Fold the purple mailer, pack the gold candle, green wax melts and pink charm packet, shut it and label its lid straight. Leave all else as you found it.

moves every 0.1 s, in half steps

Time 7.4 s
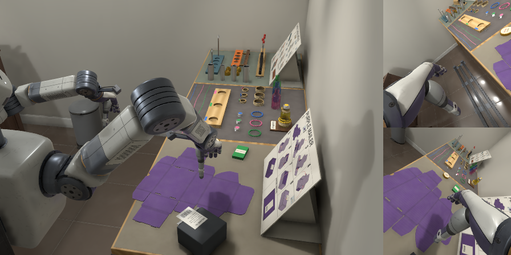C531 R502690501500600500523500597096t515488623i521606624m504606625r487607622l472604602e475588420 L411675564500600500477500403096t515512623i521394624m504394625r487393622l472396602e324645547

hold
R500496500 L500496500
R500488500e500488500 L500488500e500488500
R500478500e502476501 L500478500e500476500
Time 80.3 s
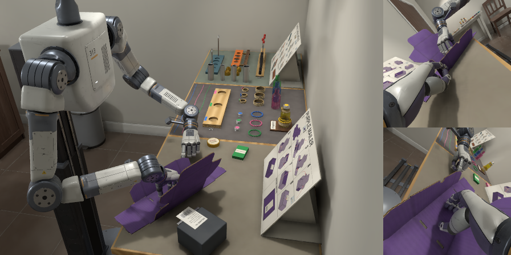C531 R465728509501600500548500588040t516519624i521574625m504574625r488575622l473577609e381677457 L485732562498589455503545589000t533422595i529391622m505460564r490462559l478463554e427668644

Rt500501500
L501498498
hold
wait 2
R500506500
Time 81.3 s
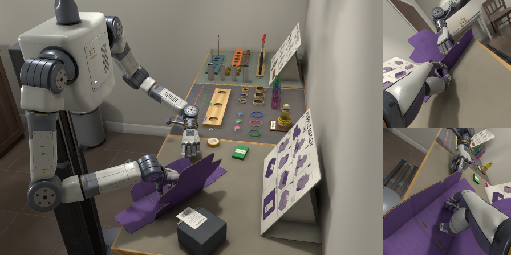C531 R466729510501600500548500588040t516519624i521573625m504574625r488575622l473577609e381677457 L485732562498589455503545589000t533422595i529390621m505460564r490462559l478463554e428668644

R498520499 L523504494493510500500
Ri500502501 L530504491493512500500
Rt499502501i500503501 L529502488497512501500i499500500
L525498483504512501500i498500500
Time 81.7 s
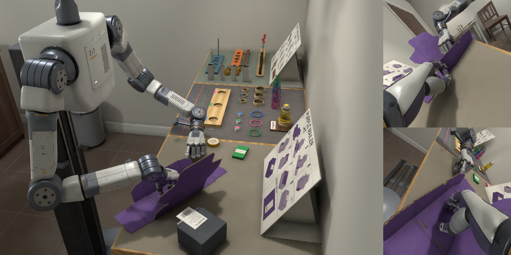C531 R466729510501600500548500587040t515518624i521572625m504574625r488575622l473577609e381677458 L490732560494588452511548587000t533422595i530391621m505460564r490462559l478463554e434669639

Ri500504501 L522496478510512499500
L521494476513514499500
Rt499502500i500504501 L520494477513512499500
Ri500505501 L514496486i498499500
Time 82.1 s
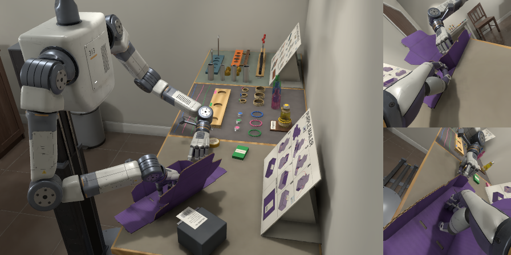C531 R466728510500600500548500587040t515518625i521572625m504574625r488575622l473577609e381677458 L494731555492591460520541589000t533422595i529392621m505460564r490462559l478463554e442669635

Rt499503500 L506500494503502499500
hold
Ri500506500 Li500498500
hold
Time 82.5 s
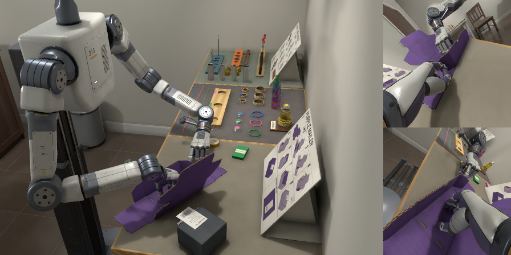C531 R466728510501600500548500587040t515519625i521574625m504574625r488575622l473577609e381677458 L494731555492591460520541589000t533422595i527391622m505460564r490462559l478463554e443669635

Li501497499
Ri501505501
Rt499503500 L502500497502500501500
Ri501504501 L504494479511510498500
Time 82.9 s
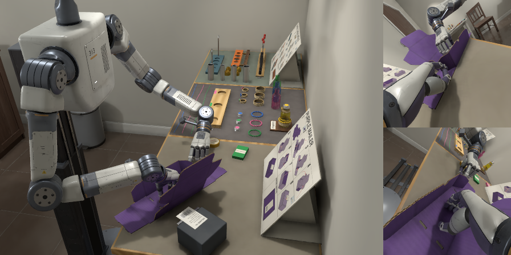C531 R466728510501600500548500587041t516519625i521575625m504574625r488575622l473577609e381677458 L494731555491592462520539590000t533422595i528390622m505460564r490462559l478463554e443668635

L509488458521522494500i501498499
L505486448524528492500
Ri500504500 L497488450524530492500
R498520499500500500500 L487492455523532494500
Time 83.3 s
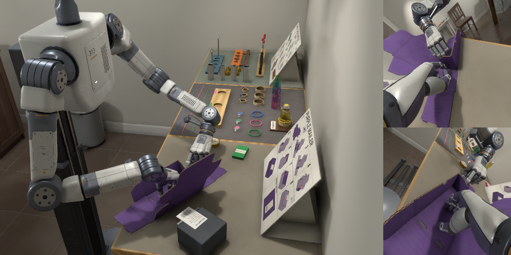C531 R466728510500600500549500587041t516519625i521575625m504574625r488575622l473577609e381677458 L493728546491597480541523588000t533422595i529390621m505460564r490462559l478463554e453667629

Rt498504499i500503500 L479498462522532496500i501497499e545488465
R498520499 L470502473522532496500
L469506485521530494500
Rt498504500 L479504491514520497500
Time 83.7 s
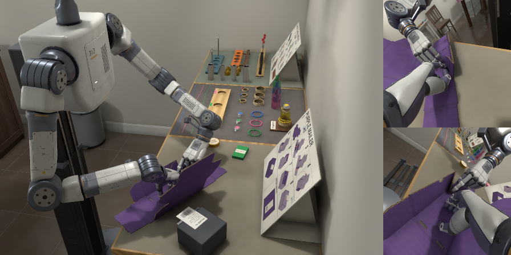C531 R466729510501600500549500587041t515519624i521575625m504574625r488575622l473577609e381677458 L487729541492600497560508579000t533422595i529388621m505460564r490462559l478463554e460665622

Ri500502501 L494502498i501500500
hold
Rt498504500 Li500501500
Ri500502501
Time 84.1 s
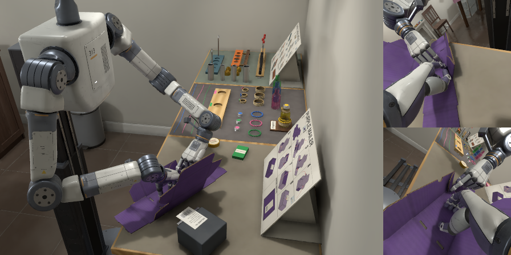C531 R466728510501600500549500587041t515518624i521575625m504575625r488575622l473577609e381677458 L487729541492600498561507579000t533422595i529388621m505460564r490462559l478463554e461665621

Ri500502501 L504502501i500502500
Rt498505500 L518502505494490501500
L537502510490478501500i501502501
L551498522487472501500i500502501
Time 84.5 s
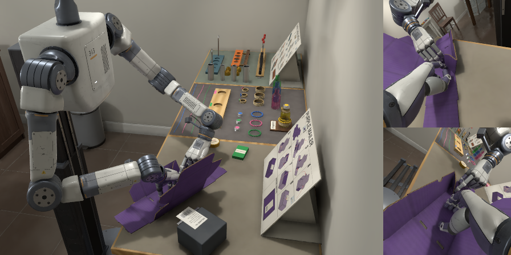C531 R466728510501600500549499587041t515519625i521575626m504575625r488575622l473577609e381677458 L491729543492599492553511584000t533422595i529390621m505460564r490462559l478463554e460665623

L557490530487472501500i500502501
L561480538487474501500i500500501
Ri500502500 L561474545492478502500i500499500
Rt498506499 L541480532494488501500
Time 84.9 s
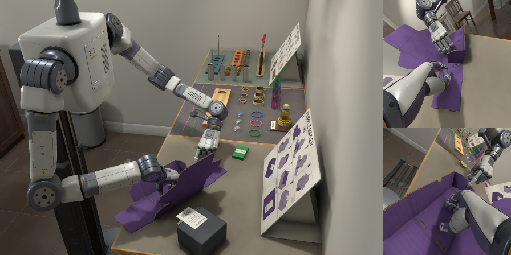C531 R466728510501600500549500587041t515519625i521575626m504575625r488575622l473577609e381677458 L503724551493598483537518591000t533422595i529391622m505460564r490462559l478463554e459663628

L518492512
L503502499500500500500
hold
Ri501501500
